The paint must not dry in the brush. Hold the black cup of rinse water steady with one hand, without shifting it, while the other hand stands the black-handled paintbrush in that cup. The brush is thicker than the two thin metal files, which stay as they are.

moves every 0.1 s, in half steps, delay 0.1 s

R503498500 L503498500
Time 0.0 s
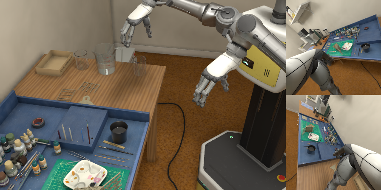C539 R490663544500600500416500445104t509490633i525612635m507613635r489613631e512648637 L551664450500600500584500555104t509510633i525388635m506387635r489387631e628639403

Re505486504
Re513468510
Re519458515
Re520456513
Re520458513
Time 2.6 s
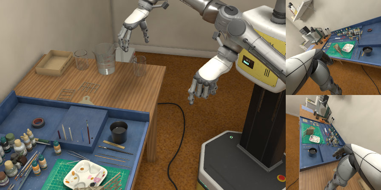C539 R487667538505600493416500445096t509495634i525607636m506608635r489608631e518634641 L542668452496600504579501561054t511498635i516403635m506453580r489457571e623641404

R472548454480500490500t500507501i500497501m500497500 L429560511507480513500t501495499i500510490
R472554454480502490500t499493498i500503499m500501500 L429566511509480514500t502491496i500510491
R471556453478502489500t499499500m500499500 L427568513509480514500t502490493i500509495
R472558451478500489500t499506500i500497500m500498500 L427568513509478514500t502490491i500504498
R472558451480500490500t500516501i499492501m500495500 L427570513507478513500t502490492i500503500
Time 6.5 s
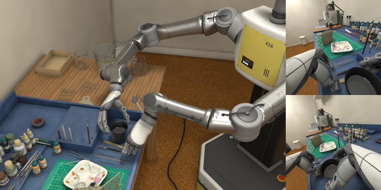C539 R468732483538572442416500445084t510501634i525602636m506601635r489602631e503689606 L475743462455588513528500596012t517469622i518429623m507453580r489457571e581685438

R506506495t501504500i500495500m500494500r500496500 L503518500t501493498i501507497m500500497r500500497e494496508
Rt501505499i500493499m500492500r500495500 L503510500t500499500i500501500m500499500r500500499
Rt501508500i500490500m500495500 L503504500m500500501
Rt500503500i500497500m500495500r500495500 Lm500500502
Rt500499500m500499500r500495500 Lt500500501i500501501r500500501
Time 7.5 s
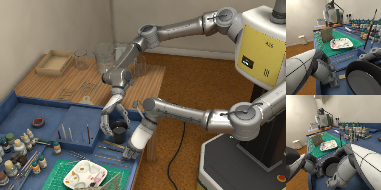C539 R469734481538572442416500445064t512511634i525592635m506592635r489589631e503691605 L475748462455588513528500596000t518461622i519438624m507453580r489457571e580684439

Rt501516498m500493499 Lt501495500i500505500
Rt501516498 Lt500499500i500501500
Rt501517498 Lt500496498i500504497m500500498r500500499
Rt501517498 Lt500496498m500500497r500500497
Rt501517498 Lt501495498i501505498m500500496
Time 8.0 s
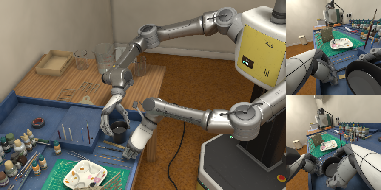C539 R469734481538572442416500445064t512511634i525591636m506591635r489588631e503691605 L475748462455588513528500596000t518457622i520442624m507453580r489457571e580685439

Rt500517498 Lm500500497r500500497
Rt500516499
Rt500516499i500492499m500495499 Lm500500498r500499498
Rt500516499
Rt500516499 L503498500
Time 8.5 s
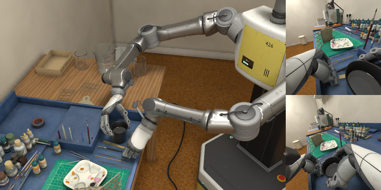C539 R469734481538572442416500445064t512511634i525590636m506591635r489588631e503691605 L475748462455588513528500596000t518457622i520442623m507453576r489456567e580685439

Rt500515499i499493500 L503492500
Rt500515499 L502482497498502499500
Rt500515499 L500462490492506497500t501493497i501506497m500500498r500500498
Rt500515499 L499444482485512493500t500494498i500504498m500500497r500499497
Rt500516499 L497426475477518490500t500494498m500500497
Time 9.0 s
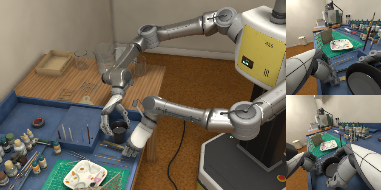C539 R469734481538572442416500445064t512511634i525591635m506591635r489587631e503691605 L475745461456589512530502596000t518457622i520442624m507453574r489456566e580682438

Rt500516499 L497416470473520487500t500494498m500499497r500499498
Rt500516499 L497408470471522485500
Rt500516499i499492500 L496408472474524485500
Rt500516499 L497412480474524485500
Rt500517498 L498418486473526487500
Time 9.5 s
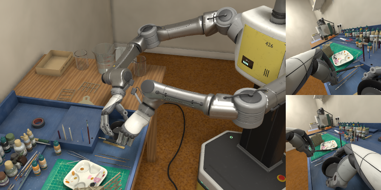C539 R469734481538572442416500445064t512511634i525591636m506591635r489587631e503691605 L474724453468595497548519586000t518457623i519442624m507452570r489454563e580665436

Rt500517498 L501428496474526488500t500494498i501505498r500500499e502456501
Rt500517498 L503438502475526486500t500494498e499464504
Rt500517498i500491499m500494499 L503450512474526488500t500494497e500470507
Rt500517498 L504462521476526489500t500495498
Rt500517498 L506474525476526489500t500494497i501505497
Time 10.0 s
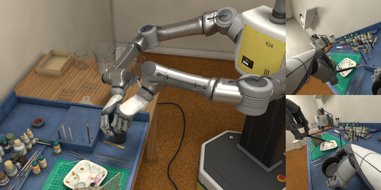C539 R469734481538572442416500445063t512511634i525590636m506591635r489588631e503691605 L474705452478595479571531563000t518457623i519442624m507452570r489454562e580651436

Rt500516499i499492500 L507484528476528489500t500495498
Rt500515499i499493500m500495500 L507492533476528489500t500495498
Rt500514499 L507498533476528489500t500495498i501505498
Rt500514499 L507498533476528489500
Rt500515499 L508498529477530490500
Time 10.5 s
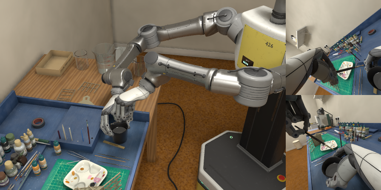C539 R469734481538572442416500445064t512511634i525591636m506591635r489587631e503691605 L475703460480590462588534534000t518457623i520442624m507452570r489454562e579645439

Rt500515499 L508498526479528491500
Rt499515499 L507498520480524493500
Rt499515499 L506500515485520493500
Rt499515499 L506500509491512496500
Rt499515499
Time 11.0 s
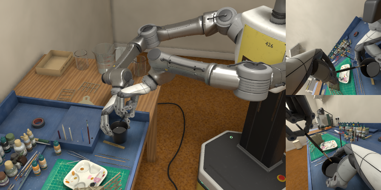C539 R469734481538572442416500445064t512511634i525591635m506591635r489587631e503691605 L476703465477585452595531510000t518457623i520442624m507452570r489454562e579643440

Rt499515499 L503498502500502500500
Rt499516499
Rt499516499
Rt499516499 L503500500
Rt499516498 L500514503
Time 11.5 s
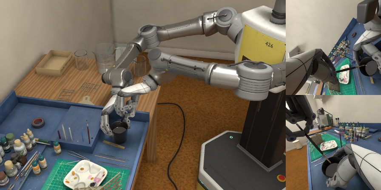C539 R469734481538572442416500445064t512511634i525591636m506591635r489587631e503691605 L476703466476584451595530507000t518457623i520442624m507452570r489454562e579643440

Rt499516498i499492499 L498532506
Rt499516498 L494552511502500501500
Rt499516499 L493564512
Rt499515499 L493562512
Rt499514499i499493500 L497550510502500501500
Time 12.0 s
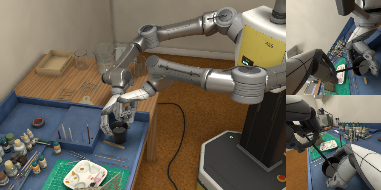C539 R469734481538572442416500446064t512511634i525591635m506591635r489587631e503691605 L474713468476584452595531507000t518457623i520442624m507452570r489454562e576649442

Rt499514499 L498538509e490540510
Rt499514499 L501530506
Rt499514499 L502520504
Rt499515499 L502510501
Rt499515499
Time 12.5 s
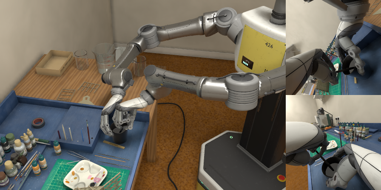C539 R469734481538572442416500446064t512511634i524591635m506591635r489587631e503691605 L473724470476585452595531507000t518457623i520442624m507452570r489454562e574656444

Rt499515499
Rt499515499
Rt499515499
Rt499515499 Lt500496498i500503498
Rt499515499 Lt500499500i500501500
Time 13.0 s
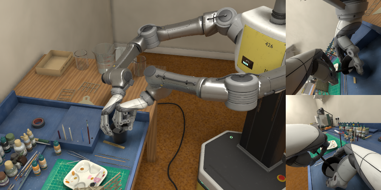C539 R469734481538572442416500446064t512511634i524591635m506591635r489587631e503691605 L473724470476585452595531507000t518457623i520442624m507452570r489454562e574657444

Rt498515499 Lt500501500i500499500
Rt498515499
Rt498515499 Lt500502500i500498500
Rt498515499 Lt499504500i499496500m500501505r500501504
Rt498516499i500492500 Lt499507500i499493500m500500506r500501506
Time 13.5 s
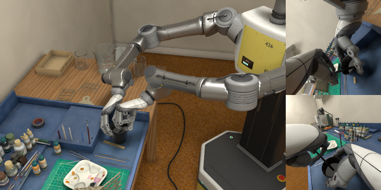C539 R469734481538572442416500445064t512511634i524591635m506591635r489587631e503691605 L473724470476585452595531507000t518458623i520441624m507452570r489454562e574657444

Rt498516499 Lt499507500i499493500m500500507r500501506
Rt498516499 Lm500500505r500501505
Rt498516498 Lm500501504r500501504
Rt499512499i499494500m500496499 L504496501m500500502
Rt500503500i500498500m500499500r500499500 L506490502t499504499i499496499m499500501
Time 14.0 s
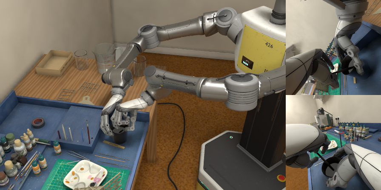C539 R469734481538572442416500446064t512511634i525591636m506591635r489587631e503691605 L473724470476585452595531507006t517466623i519433624m507453579r489456570e574657444

Rt500499500i500501500m500501500r500501500 L510478503t499507499i499493499
L515462504t498510500i498490500m500500501
Ri500501500m500501500r500502500 L519448505t498511500i498489500
Rt500499500i500501500m500501500r500502500 L526438502
Rt499497500i500504500m500504500r500504500 L530434493
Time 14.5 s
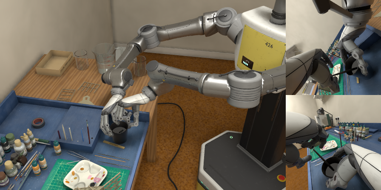C539 R469734481538572442416500445067t512509634i525592636m506592635r489589631e503691605 L475717471476585452595531507021t515475622i517423624m507453580r489457571e576652443

Rt499493500i500508500m500507500r500509500 L532436484i500499500
R503496500t499491500i500510500m500509500r500513500 L531442476
R500490503t498490500i500510500m500510500r500514500 L528450473
R496480512t499491500i500509500m500510500r500511500 L526458472
R489466522r500507500 L524466475
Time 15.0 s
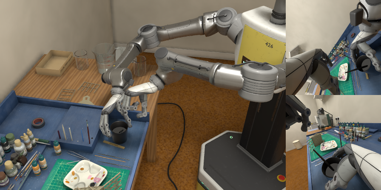C539 R469734481538572442416500446087t510499634i525603636m506602636r489603632e503690605 L483702466476585452595531507028t515480622i517419624m507453580r489457571e582641436

R483452532 L519474479
R478438539 L514484485
R474434543 L508490489
R476438537
R480446533e499474514
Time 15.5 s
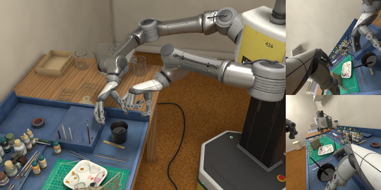C539 R463721490538572442416500446099t509494634i525609636m506609636r489609632e503685612 L487696462476585452595531507028t515480622i517419624m507453580r489457571e587637432

R487460523
R495476514
R498488506
L504498498
hold
